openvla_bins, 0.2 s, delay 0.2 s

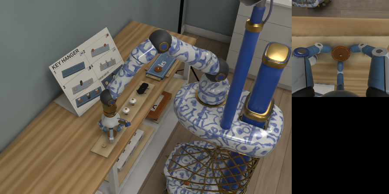R -164 177 1570, -1 70 71, -82 40 -41, 55, tips 0 -35 136, 31 18 137, -31 17 137. Base. Camera 1265, 1 -70 -71

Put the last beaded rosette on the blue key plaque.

128 128 128 128 128 128 84 128 133 126 124 126 125 132 126 125 128 128 128
